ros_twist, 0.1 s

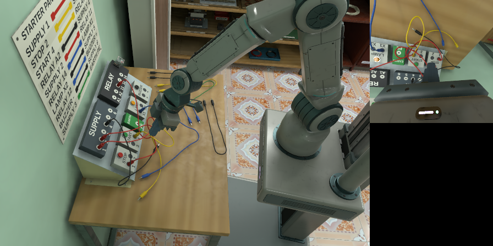R 536 123 976, 39 19 -90, -45 89 -1, 0. Base. Camera 366 653 1692, 9 -63 -77, -98 -20 6

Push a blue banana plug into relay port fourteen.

twist: {linear: {x: -0.010, y: 0.028, z: -0.028}, angular: {x: 0.05, y: -0.09, z: 0.03}}
gripper: {position: 0.000}
cmd_vel: {linear: {x: 0.000, y: 0.000}, angular: {z: 0.00}}
